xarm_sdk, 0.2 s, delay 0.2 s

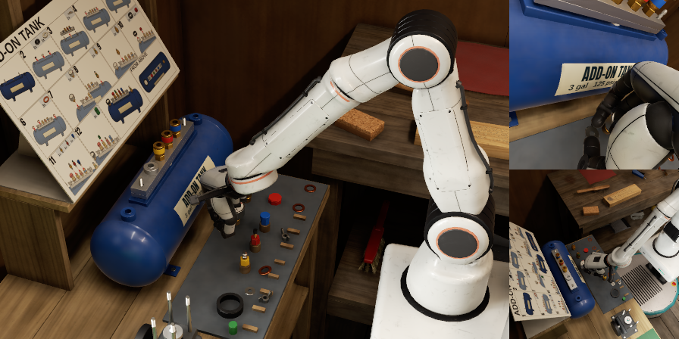R 552 -116 92, 0 -1 -100, 59 -81 1, 5, tips 24 47 155, 25 84 157, 9 62 96, -14 59 85, -30 57 77. Base. Camera 187 1088 1263, 18 -76 -63, -97 -24 1
arm.set_servo_cartesian([552.0, -115.8, 92.3, 179.5, 0.3, 36.3])
arm.set_gripper_position(31)
arm.move_thumb(24.3, 46.9, 154.7)
arm.move_index(25.3, 84.2, 156.8)
arm.move_middle(9.1, 62.1, 95.9)
arm.move_ring(-14.1, 58.6, 85.0)
arm.move_little(-30.5, 57.2, 77.0)
base.move(0.0, 0.0, 0.0)

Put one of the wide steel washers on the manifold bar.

arm.set_servo_cartesian([591.1, -106.9, 191.2, 179.8, 0.3, 35.5])
arm.set_gripper_position(0)
arm.move_thumb(24.8, 50.4, 153.7)
arm.move_index(26.3, 80.8, 155.2)
arm.move_middle(9.1, 62.7, 93.9)
arm.move_ring(-14.4, 59.5, 83.7)
arm.move_little(-30.1, 57.7, 75.6)
base.move(0.0, -0.1, 0.0)
